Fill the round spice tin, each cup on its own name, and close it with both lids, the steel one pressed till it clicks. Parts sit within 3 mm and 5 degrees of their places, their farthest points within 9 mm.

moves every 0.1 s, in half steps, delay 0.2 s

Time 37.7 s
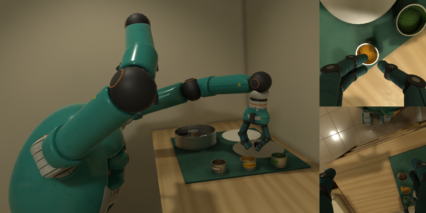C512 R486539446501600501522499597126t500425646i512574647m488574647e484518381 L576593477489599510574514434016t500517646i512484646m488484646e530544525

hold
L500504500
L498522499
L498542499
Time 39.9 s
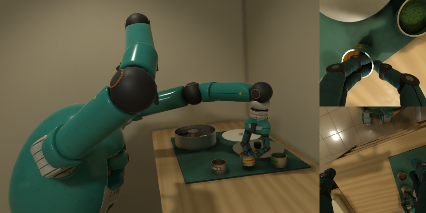C512 R486539446501600501522499597126t500425646i512574647m488574647e484518381 L576600477489599509574514434000t500508645i512491646m488491646e530548525

L465464572502502501500e490474585
L460488584e484482598
L458500587
L455502588
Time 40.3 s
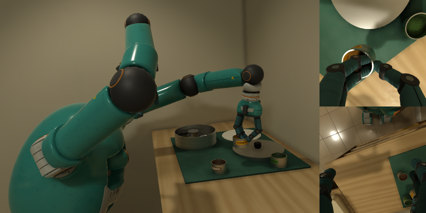C512 R486539446501600501522499597126t500425646i512574647m488574647e484518381 L571586487490599509573514433000t500508645i512491646m488491646e528540537

L457498589500502500500
L457500589
L458500587
L458500587499502502500
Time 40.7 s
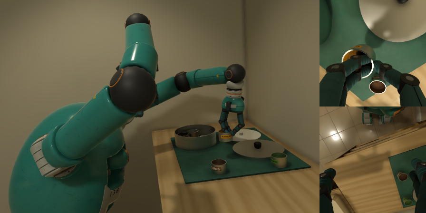C512 R486539446501600501522499597126t500425646i512574647m488574647e484518381 L561587506491599510572514432000t500508645i512491646m488491646e522539559

L458500587
L458500587
L458500587502502501500
L458500587
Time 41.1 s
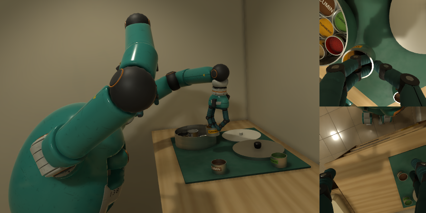C512 R486539446501600501522499597126t500425646i512574647m488574647e484518381 L552587526491599509571513431000t500508645i512491646m488491646e511539578

L458500587
L458500582
L465500568502502501500
L477500549
